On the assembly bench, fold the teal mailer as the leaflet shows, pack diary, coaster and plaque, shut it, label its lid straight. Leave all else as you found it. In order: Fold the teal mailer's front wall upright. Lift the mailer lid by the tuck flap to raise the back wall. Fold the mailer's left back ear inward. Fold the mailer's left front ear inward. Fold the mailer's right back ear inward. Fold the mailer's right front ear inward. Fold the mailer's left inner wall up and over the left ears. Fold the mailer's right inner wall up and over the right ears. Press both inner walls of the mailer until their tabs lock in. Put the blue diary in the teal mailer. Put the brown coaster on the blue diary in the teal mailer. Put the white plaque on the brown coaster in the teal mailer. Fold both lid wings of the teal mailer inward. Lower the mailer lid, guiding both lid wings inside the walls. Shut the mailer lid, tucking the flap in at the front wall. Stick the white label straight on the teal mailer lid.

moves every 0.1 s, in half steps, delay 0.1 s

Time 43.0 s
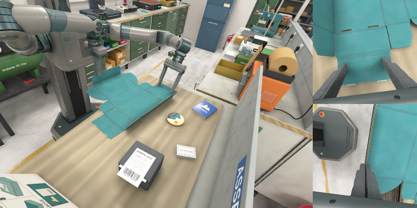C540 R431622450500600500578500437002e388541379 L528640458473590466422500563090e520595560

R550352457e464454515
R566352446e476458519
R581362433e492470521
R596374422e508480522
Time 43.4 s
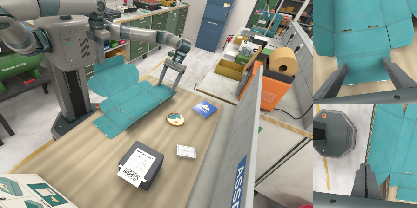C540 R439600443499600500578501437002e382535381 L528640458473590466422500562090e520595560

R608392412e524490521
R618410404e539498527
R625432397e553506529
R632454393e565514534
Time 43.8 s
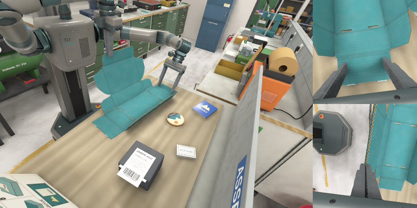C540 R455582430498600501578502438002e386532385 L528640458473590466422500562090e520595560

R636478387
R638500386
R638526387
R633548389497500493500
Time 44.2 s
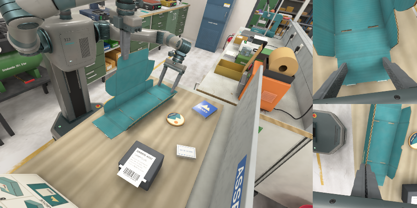C540 R476578413498600501578502438002e398535391 L528640458473590466422500562090e520595560

R626570395
R614586403
R597594418
R577594434
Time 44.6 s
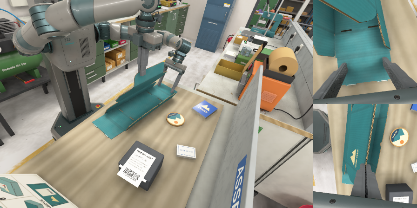C540 R496587397500600500578500438002e414544399 L528640458473590466422500562090e520595560

R552574454
R530548474
R498506500
R471468523
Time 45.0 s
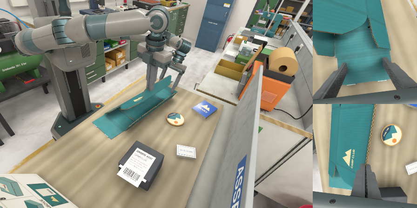C540 R504597391500600500578500437002e424554406 L528640458473590466422500562090e520595560

R439434547
R415418566e416430444
R390418586
R375426599
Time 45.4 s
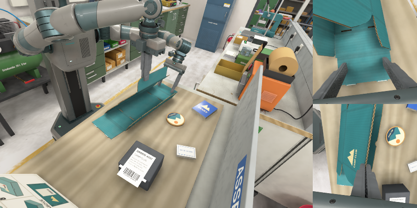C540 R496587398501600499578498437002e416547400 L528640458473590466422500562090e520595560

R366448607
R363468609504500503533
R368492604
R378506595e426474462
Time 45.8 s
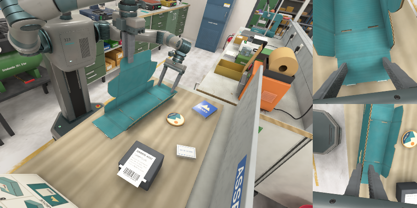C540 R475578414501600498578498437032e399536391 L528640458473590466422500562090e520596560

R389516581e435480468
R397522564
R392526519
R386528470
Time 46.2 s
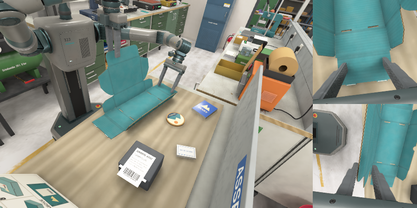C540 R458580426501600498578498437035e388532386 L528640458473590466422500562090e520595560

R388538428509500498500
R399552408516500491465e369568403
R421570398524500484500e358594397
R439586398531500478500e355616403
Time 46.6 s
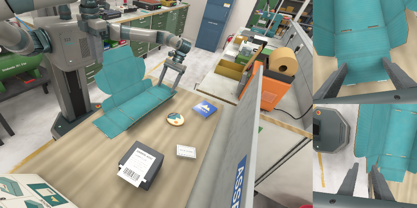C540 R441587416504600503578499437017e371538374 L528640458473590466422500562090e520595560

R461602410534500474500e366630415
R480616427534500472500e382636431
R502630451534500474500e405630448 L498530500500502498500
R516640471532500474500
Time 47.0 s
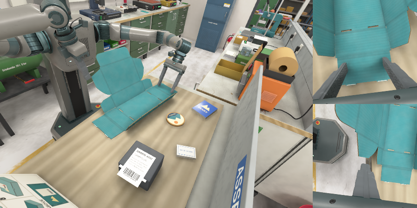C540 R435603402518596522578499437000e349557359 L528640458473590466422500562090e520595560

R524642484532500474500
R527638489530500475500
R522618492525502479500
R520596494520502482500
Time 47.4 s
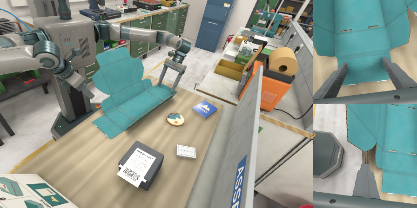C540 R438625399530587538578500438000e338577354 L528640458473590466422500562090e520596560

R513562497513502488500
R509532498507500493500
hold
hold
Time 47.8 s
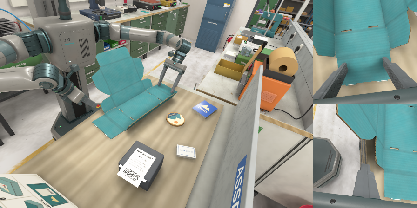C540 R440635399536582544578499437000e333586353 L528640458473590466422500562090e520596560

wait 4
R502498502
hold
hold
R522500533e529488500 L496534499
R542500552 L498536500
R568502526 L498538500
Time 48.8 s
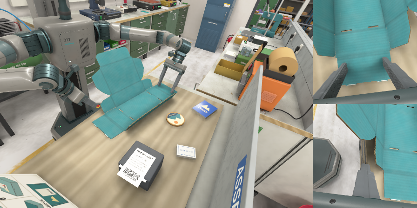C540 R440635399536582544578499437000e334586352 L528640458473590466422500562090e520596560

R582500480500500502500
R586488450505496507500
R587474457510490512500
R587466483513486515500
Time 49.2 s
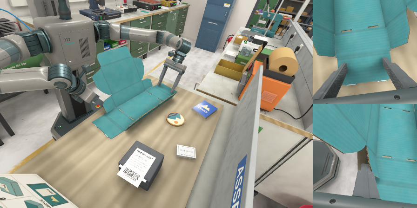C540 R452635400535582545578501438000e346585353 L528640458473590466422500562090e520596560

R587464512515482517500e634482526
R580474537515482517500
R571484551515484517500
R553498560509488514500
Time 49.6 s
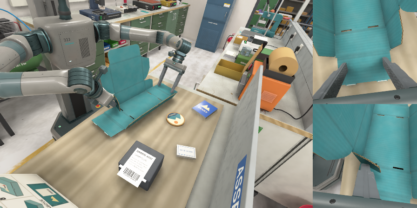C540 R465630399523581554583513446000e366583356 L528640458473590466422500562090e520596560

R537506559507494507500
R521510547
R511510525500502500500
R506510471493508493500
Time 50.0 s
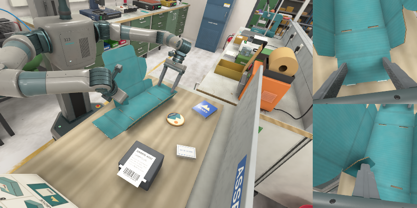C540 R472630408515579559585521451000e378584360 L528640458473590466422500562090e520596560

R505506417485516483500
R503488378481522476500
R505466366479524473500
R525452368477526473500e448476487
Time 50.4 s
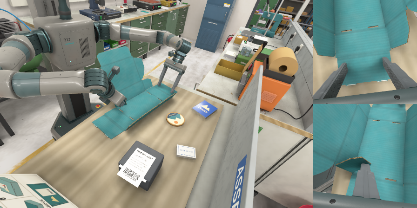C540 R472631400524581553582512445000e372584358 L528640458473590466422500562090e520596560

R552450376477526473500e474472497
R577464385475526472500e504480503
R594480393477524473500e519490508
R601504405480520478500
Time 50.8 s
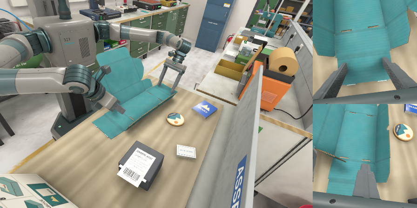C540 R478623379543582539574492433000e366580356 L528640458473590466422500562090e520596560

R601526419487514483500
R578562449
R544586483
R488578520
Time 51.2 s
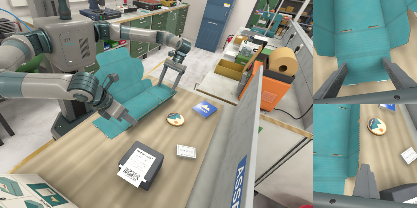C540 R494627365554579528567479428000e375584358 L528640458473590466422500562090e520596560

R439548549
R421508567503496505500
R431484578510490512500
R462474586514484519500e505476505
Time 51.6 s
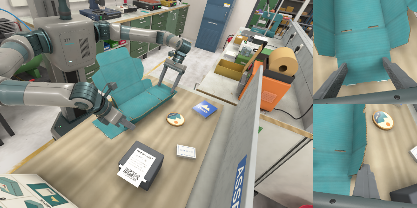C540 R488635370555579527566479428000e367586356 L528640458473590466422500562090e520596560

R490472590516482522500
R514480589516480522500
R534488581516482520500
R548498565511486515500
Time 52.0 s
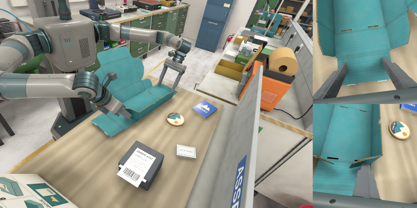C540 R484631384544582537574491433000e370583357 L528640458473590466422500562090e520596560

R553504548
R543508531
R527508518
R495502515498500502500
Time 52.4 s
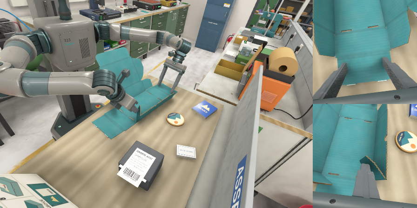C540 R491631392536582544578499437000e383583362 L528640458473590466422500562090e520596560

R465496523495500505500
R444492535488500510500
R439494547483500515500
R462502547478500518500
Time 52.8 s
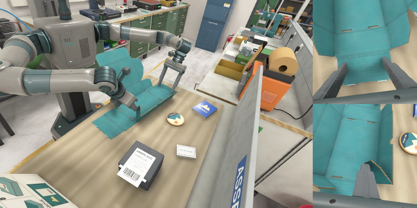C540 R488631396534584542578499437000e381581361 L528640458473590466422500562090e520596560

R487516542477500522500
R512528531478500520500e559466533
R526536522482500517540e564476536
R532540511488500510540e554496527
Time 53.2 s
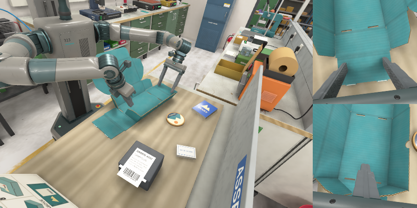C540 R484632403526591531578499437000e384574364 L528640458473590466422500562090e520596560

R532542505495500505540e541514519
R523540499498500502530e527520510
R513538499 L496534499
R504534499 L496508499
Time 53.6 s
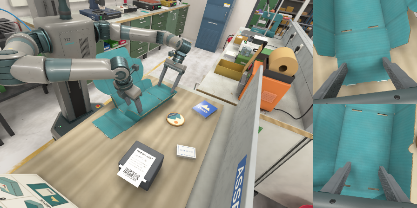C540 R488638404522594527578500437070e391574367 L528640458473590466422500562090e520596560

R502532500 L491484502502502498460
R500530500 L465476519498502502460
R500530500 L433474537491502506460
L411478555486500507460
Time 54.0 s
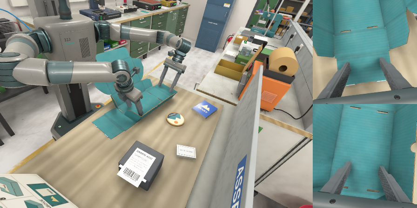C540 R489640404522594527578500437070e391576367 L527639459473590467422500563060e520595561

L399486563485500511460e484508605
Re504518499 L399488563487500512471e481510600
L404490558487500512500e479512592
L419492549489502512500e480512576
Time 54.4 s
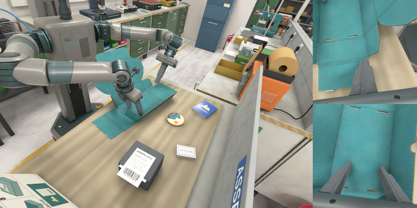C540 R489640404522594527578500437070e392576367 L513636468469586460422501563000e518596576

L435494540492502511500
L458496524
L477498512497500504500
hold
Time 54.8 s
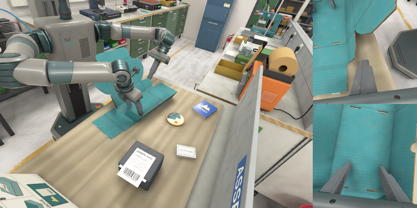C540 R489640404522594526578500437070e392576367 L501635475465582455422501563000e515597587

hold
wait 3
L500500498
L501500494
L501502494
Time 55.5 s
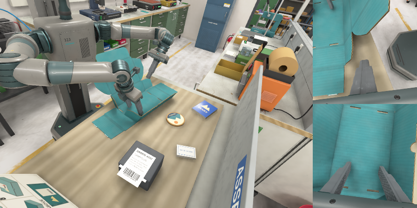C540 R489640404522594526578500437070e392576367 L500635476464582455422501563000e515598588

hold
hold
L500500498
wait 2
L477500471
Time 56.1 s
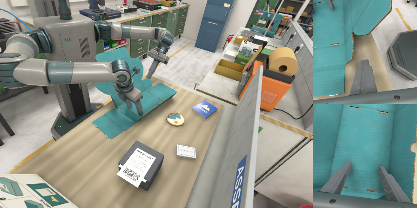C540 R489640404522594526578500437070e392576367 L500635475464582455422501563000e515598588

L463500443
L491502427
L538500424502500502500
L566488428505504507500
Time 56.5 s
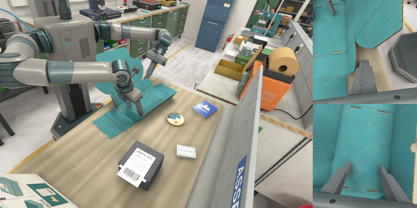C540 R489640404522594526578500437070e392576367 L497635467464582455422501563000e517598582

L562474425510510512500
L535466419513514515500
L508466414515518517500e511474357
L483474415514518519500
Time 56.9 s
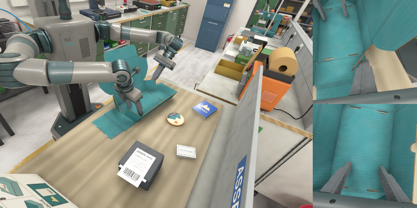C540 R489640404521594526578500437070e392576367 L506632456456581462426492567000e520597565

L465484421515516517500
L454498437512512513500
L449506453507506507500
L459510471
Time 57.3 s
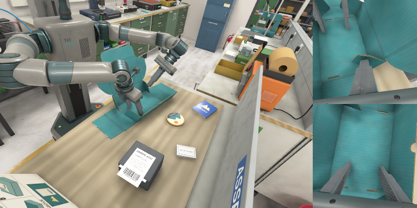C540 R489640404522594527578500437070e392576367 L501629444446579472434480572000e520595545

L479510483498498500500
L531510500491492492500
L581506515485484483500
L618488524481478476500
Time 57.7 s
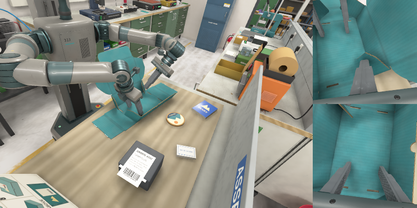C540 R489640404522594527578500437070e392576367 L500631441447580470432482571000e519595542

L632466525479476473500
L634450505477474471500
L633450478477474471500
L629462451477474471500e499480494
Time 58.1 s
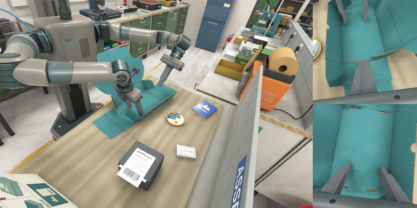C540 R489640404522594526578500437070e392576367 L520626444464582455422500563000e520594552

L626478432479476473500e497486475
Re506508501 L614502421482480478500
L600528421487486483500
L564562436
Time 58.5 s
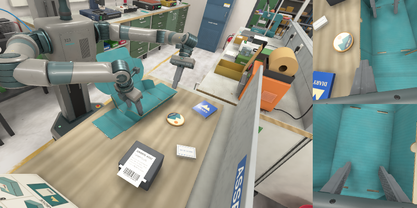C540 R489640404522594527578500437070e392576367 L539623434481580443416518552000e520591549

L526586463
L478578510498496498500
L441546549500498500500
L420508563505504505500
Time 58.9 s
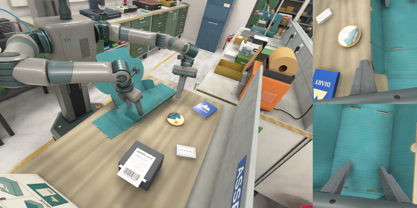C540 R489640404522594527578500437070e391575367 L543634429485579440416521549000e520596544

L409486553510510512500
L408478522515516517500
L409474494516518520500
L417478467516520522500
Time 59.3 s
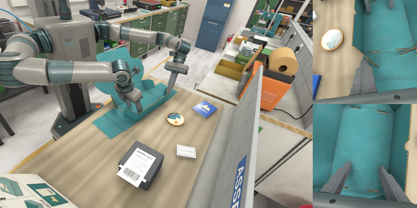C540 R489640404522594526578500437070e391575367 L530633437478581445417514554000e520596554

L429486449516518520500
L449498440511514515500
L465506440
L479508453503504505500
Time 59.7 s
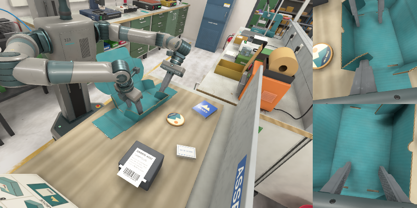C540 R489640404522594527578500437070e392575367 L519630430466582454421502562000e519594542

hold
L494498511502500500500
L494490550503500496500
L486478577510500492500
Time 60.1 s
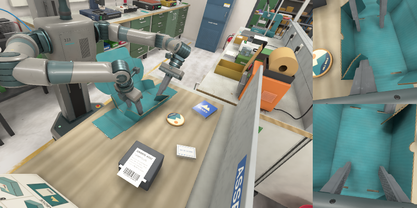C540 R489640404522594527578500437070e392575367 L517631426464582456422500563000e518594535

L481468584517500485500
L485452571524500481500
L493438552530500475520
L500434531534500474500
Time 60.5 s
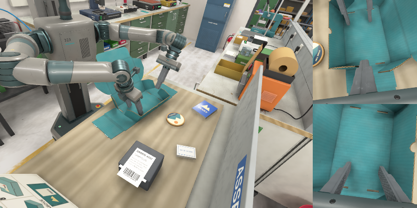C540 R489640404522594526578500437070e391575367 L514626439471588463422501563001e520589544

L503438517536500473540
L501458506538500473540
L499478504539500471540
L497502504537500471540e474444427
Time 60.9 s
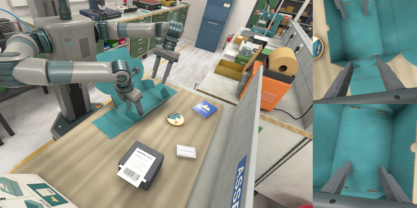C540 R489640404522594527578500437070e392575367 L515617442485597481422500563075e517576537

L495516505535500470534
L497516504525500479500
hold
hold
